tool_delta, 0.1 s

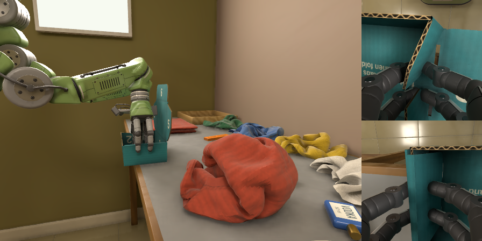R -117 189 644, 10 95 -29, -28 30 91, 14, tips 19 -15 145, 18 15 145, -18 15 145, -18 -15 145. L -171 223 828, -1 94 -33, -34 31 89, 0, tips 18 6 145, 18 -7 146, -18 -7 146, -18 5 144. Base. Camera 241, 0 16 99, 100 0 0

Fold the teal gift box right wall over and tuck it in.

R499500502501500500487t500511495i500481491m500482491r500519492 L502504512499503499501t501481489i500531480m500535479r500471483
